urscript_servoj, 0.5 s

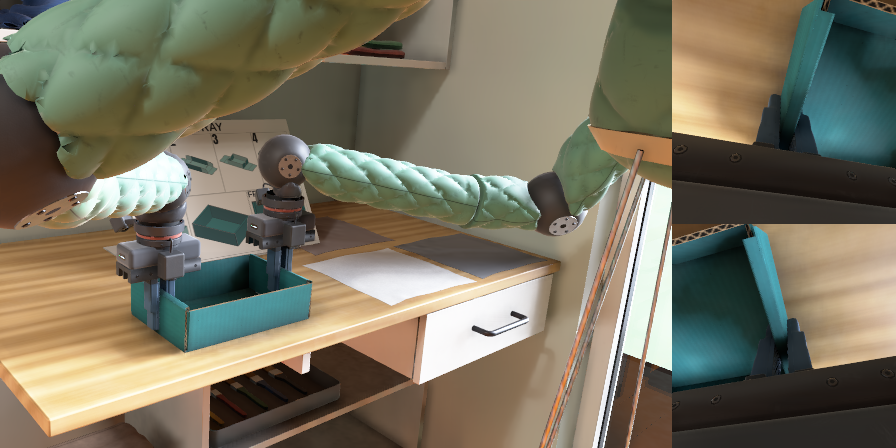R joints 31 14 -56 95 33 -100 63, 662 59 837, 0 0 -100, -12 -99 0, 9. L joints 42 48 -70 100 57 -77 42, 688 278 822, 0 -1 -100, -12 -99 1, 10. Torso joints 885. Base. Camera -84 812 1221, 62 -74 -25, -75 -65 7
servoj([0.5376, 0.2472, -0.9695, 1.6561, 0.5750, -1.7490, 1.0983]) # right
rq_move(234) # right
servoj([0.7395, 0.8451, -1.2246, 1.7389, 0.9948, -1.3518, 0.7386]) # left
rq_move(233) # left
set_torso([0.885])
set_base([0.000, 0.000, 0.0000])

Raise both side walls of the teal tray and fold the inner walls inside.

servoj([0.5367, 0.2475, -0.9692, 1.6547, 0.5753, -1.7475, 1.0977]) # right
rq_move(240) # right
servoj([0.7297, 0.8559, -1.2103, 1.7328, 1.0282, -1.3203, 0.7116]) # left
rq_move(242) # left
set_base([0.000, 0.000, 0.0001])
